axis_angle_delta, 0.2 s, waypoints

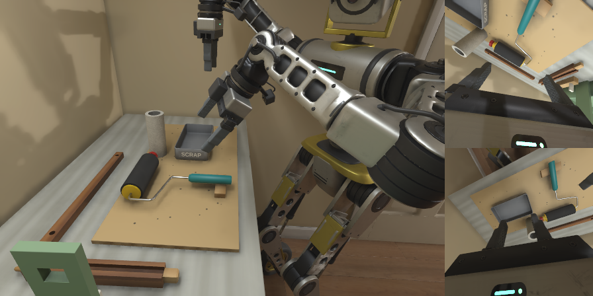R 356 -197 318, 0 0 -100, 57 82 0, 50. L 449 17 221, 46 -35 -81, 25 93 -27, 110. Base. Camera 622 490 448, -37 -80 -48, -92 40 4

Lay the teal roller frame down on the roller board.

right position: 0.0 0.0 0.1; rotation: 0.81 -0.54 0.20 0.1
left position: -1.0 -2.6 0.7; rotation: 0.59 -0.59 -0.55 9.1
base: 0.0 0.0 0.0
